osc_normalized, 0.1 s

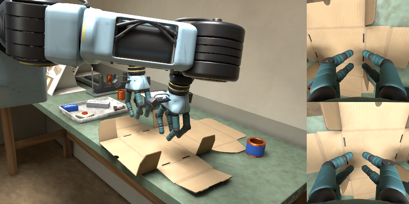R 468 -100 93, 0 16 -99, 2 99 16, 20, tips 19 -18 131, 19 18 131, -19 17 131, -19 -18 131. L 472 79 93, 0 -16 -99, 3 99 -16, 19, tips 18 18 131, 19 -18 131, -19 -18 131, -19 18 131. Base. Camera -54 -715 454, 56 76 -32, 81 -58 4

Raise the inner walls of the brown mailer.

[-0.006, -0.081, 0.057, 0.006, 0.002, 0.000, 0.64, 0.000, 0.000, 0.000, 0.000, 0.000, 0.000, 0.000, 0.000, 0.000, 0.000, 0.000, 0.000, 0.001, 0.081, 0.056, -0.006, -0.001, 0.000, 0.65, 0.000, 0.000, 0.000, 0.000, 0.000, 0.000, 0.000, 0.000, 0.000, 0.000, 0.000, 0.000, 0.000, 0.000, 0.000]
